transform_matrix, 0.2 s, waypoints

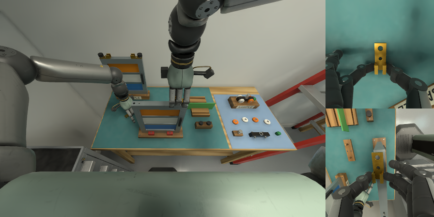R 399 -53 328, -1 -2 -100, -100 0 1, 17, tips 0 -21 146, 23 26 147, 0 13 143, -23 26 146. L 539 224 17, 0 0 -100, 75 66 -1, 16, tips 0 19 144, 23 -77 145, 0 -15 145, -23 -87 141. Base. Head 0 55. Camera 128 1 647, 57 0 -82, 0 -100 0
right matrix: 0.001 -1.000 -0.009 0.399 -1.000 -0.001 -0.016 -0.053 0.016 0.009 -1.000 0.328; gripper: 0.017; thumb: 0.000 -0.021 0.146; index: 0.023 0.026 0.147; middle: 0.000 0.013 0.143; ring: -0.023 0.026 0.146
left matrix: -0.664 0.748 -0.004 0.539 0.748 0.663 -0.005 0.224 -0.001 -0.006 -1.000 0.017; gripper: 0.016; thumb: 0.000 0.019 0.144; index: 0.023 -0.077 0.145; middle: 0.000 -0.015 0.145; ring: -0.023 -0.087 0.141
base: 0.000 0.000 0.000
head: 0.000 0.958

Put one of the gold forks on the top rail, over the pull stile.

right matrix: 0.007 -0.994 0.113 0.393 -0.999 -0.012 -0.043 -0.052 0.044 -0.112 -0.993 0.327; gripper: 0.002; thumb: 0.000 -0.012 0.143; middle: 0.000 0.001 0.138
left matrix: -0.664 0.748 -0.004 0.539 0.748 0.663 -0.008 0.224 -0.003 -0.008 -1.000 0.016; gripper: 0.001; thumb: 0.000 0.000 0.136; middle: 0.000 0.011 0.132
